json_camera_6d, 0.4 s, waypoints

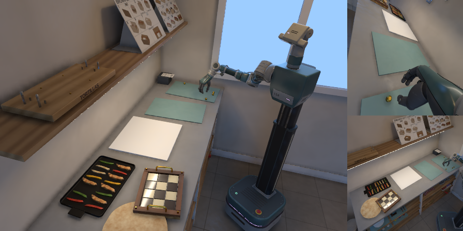R 257 -202 2056, -4 85 53, -86 24 -45, 33, tips 15 23 125, 24 70 125, 7 71 125, -10 40 66, -22 39 59. Base. Camera 1009, 3 -84 -53
{"arm": {"position": [0.257, -0.202, 2.056], "rotation": [0.509, 0.472, -0.720, -0.860, 0.239, -0.452], "gripper": 0.033, "thumb": [0.015, 0.023, 0.125], "index": [0.024, 0.070, 0.125], "middle": [0.007, 0.071, 0.125], "ring": [-0.010, 0.040, 0.066], "little": [-0.022, 0.039, 0.059]}, "base": [0.000, 0.000, 0.000]}

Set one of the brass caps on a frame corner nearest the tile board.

{"arm": {"position": [0.277, -0.164, 2.085], "rotation": [0.477, 0.484, -0.734, -0.878, 0.224, -0.423], "gripper": 0.033, "thumb": [0.015, 0.022, 0.125], "index": [0.024, 0.070, 0.125], "middle": [0.007, 0.071, 0.125], "ring": [-0.010, 0.040, 0.066], "little": [-0.021, 0.039, 0.059]}, "base": [0.000, 0.000, 0.000]}
